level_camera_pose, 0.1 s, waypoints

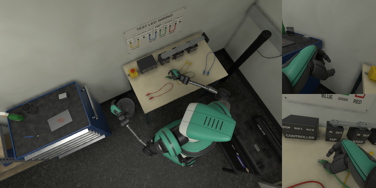R 179 1574 707, -51 86 7, -11 -14 98, 7, tips 18 31 124, 17 63 125, 7 44 71, -10 40 63, -21 40 57. L -288 1421 408, 2 63 77, 91 31 -28, 12, tips 15 -28 125, 15 -66 125, 6 -44 74, -10 -40 66, -22 -39 59. Base. Camera 1620, -6 95 32, 100 6 0
R545894427449586507489486598007t500500500i500500500m500500500r500500500l500500500 L428855352502563577591531472012t500500500i500500500m500500500r500500500l500500500 B500500500

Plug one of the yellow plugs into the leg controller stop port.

R548889426449586506489486598012t499497500i498503500m500500502r500500502l500500501 L428855352502563577591531472013i501500500m500500501l501500500
